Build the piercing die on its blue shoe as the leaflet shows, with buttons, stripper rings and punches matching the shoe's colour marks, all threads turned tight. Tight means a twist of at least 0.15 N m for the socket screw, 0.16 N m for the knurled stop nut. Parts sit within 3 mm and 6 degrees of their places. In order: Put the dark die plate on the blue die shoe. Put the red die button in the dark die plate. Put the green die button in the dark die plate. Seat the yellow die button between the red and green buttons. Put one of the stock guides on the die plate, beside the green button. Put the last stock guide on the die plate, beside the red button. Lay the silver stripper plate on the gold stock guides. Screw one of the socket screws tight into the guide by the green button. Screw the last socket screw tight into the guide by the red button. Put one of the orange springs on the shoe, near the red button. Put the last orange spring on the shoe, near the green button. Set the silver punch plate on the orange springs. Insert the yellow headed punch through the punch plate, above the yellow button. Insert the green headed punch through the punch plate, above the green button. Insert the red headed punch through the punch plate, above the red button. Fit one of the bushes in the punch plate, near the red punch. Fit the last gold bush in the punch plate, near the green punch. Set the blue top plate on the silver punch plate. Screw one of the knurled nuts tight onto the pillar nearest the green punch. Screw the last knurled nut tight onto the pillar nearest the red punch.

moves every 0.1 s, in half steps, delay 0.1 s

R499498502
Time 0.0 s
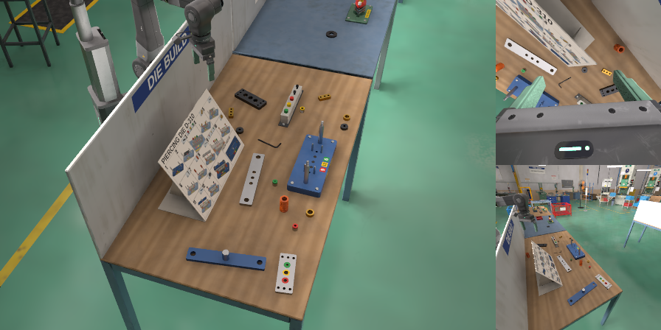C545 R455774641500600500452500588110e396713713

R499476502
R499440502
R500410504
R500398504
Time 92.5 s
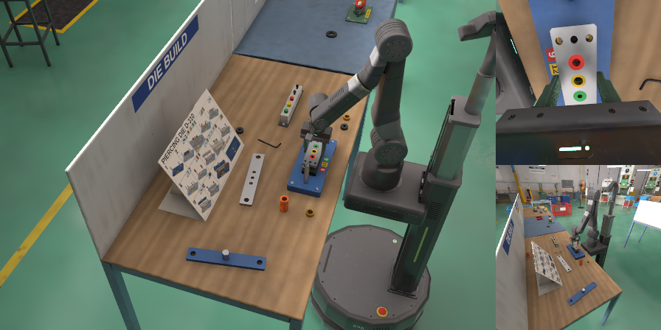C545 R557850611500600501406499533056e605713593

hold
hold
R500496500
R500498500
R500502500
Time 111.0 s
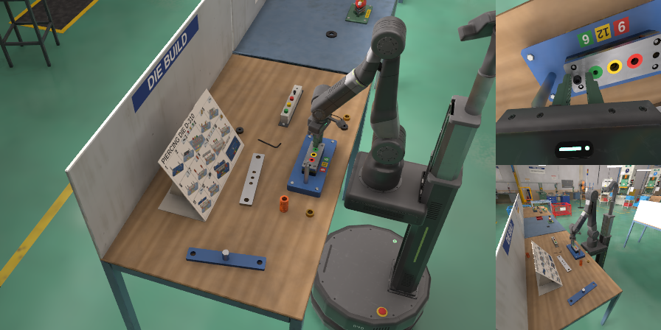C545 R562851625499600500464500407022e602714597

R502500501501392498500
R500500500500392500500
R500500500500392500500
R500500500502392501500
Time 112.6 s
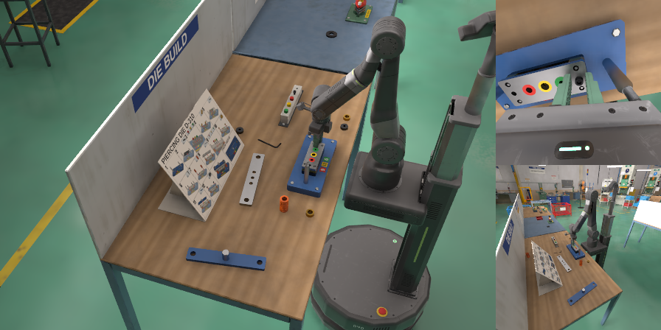C545 R562851625499600500547500588022e602714597

R501498498500500500478
hold
R500500500
hold
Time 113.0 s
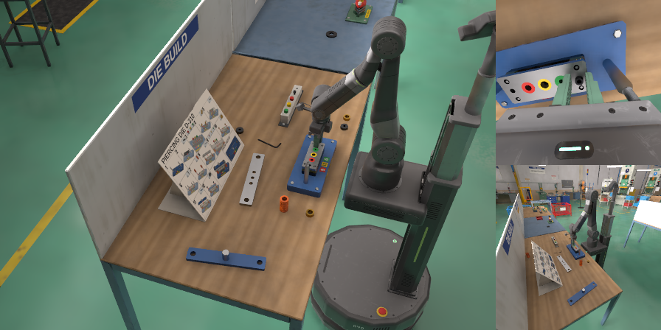C545 R562851624499600500545500589022e602714597

hold
hold
hold
hold
R499500497500546500500
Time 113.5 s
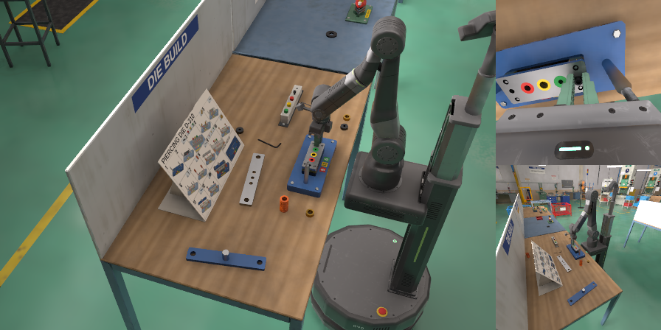C545 R562851625499600500545500589012e602714597

R499500497500594500500
R499500497500610500500
R499500497500612500500
R499500497499612502500
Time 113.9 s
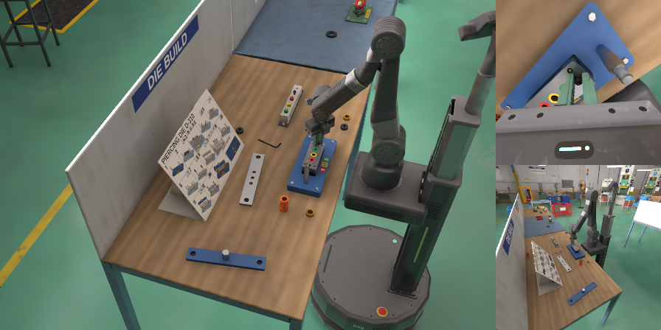C545 R562851625500600501594500534012e602714597

R499500497499612502500
R499500497499612502500
R499500497499612502500
R498500496499612502500
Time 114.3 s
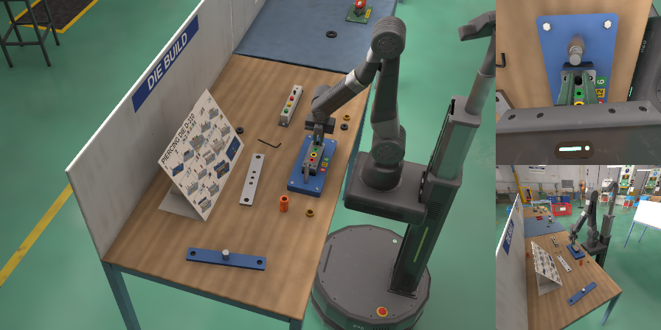C545 R562851625500600501592501462012e602714597

R497500498499612502500
R497500498499612502500
R497498498499612502500
R497498498499612502500
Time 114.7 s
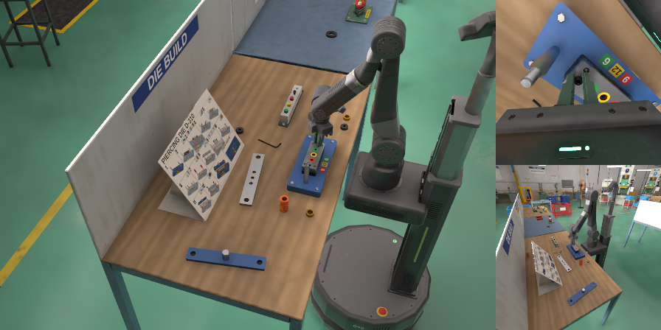C545 R562851625500600501534501406012e602714597

R497498498499612502500
R497498498499610502500
R497498498499610502500
R497498498499612502500
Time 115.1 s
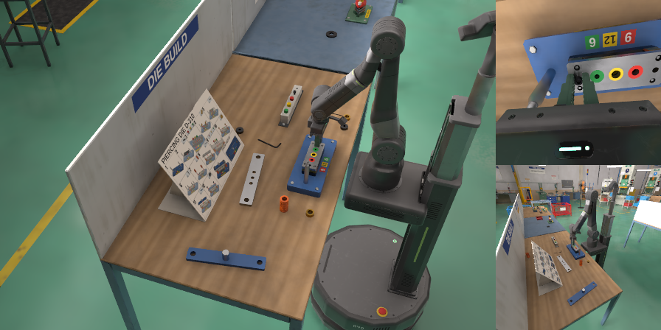C545 R562851625500600501453501412012e602714597

R497498498499612502500
R498498499501612503500
R497498501501612503500
R498498499499612502500
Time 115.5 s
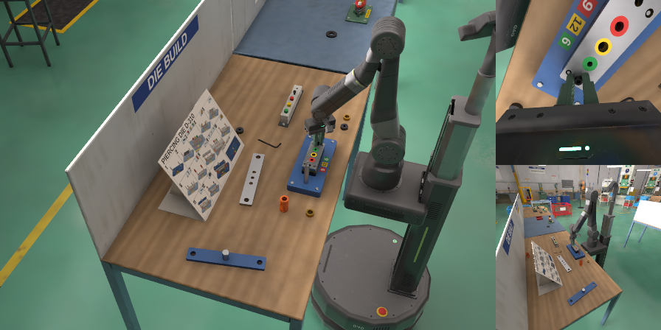C545 R562852625500600501401500487012e602714597

R498498499499610502500
R498498499499610502500
R498498499499612502500
R498498499501612503500
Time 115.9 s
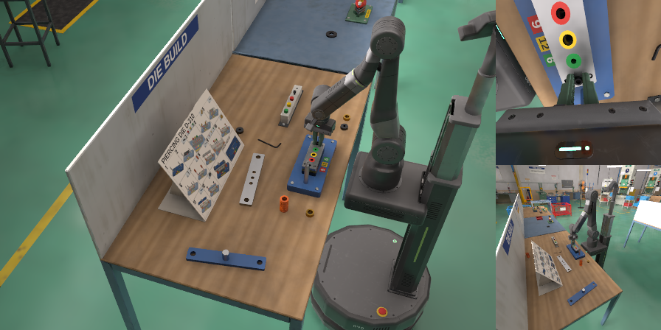C545 R562852625500600500424500565012e602714597

R498498499501610503500
R498498499499610502500
R500498500500602500510
R500498500500564500500
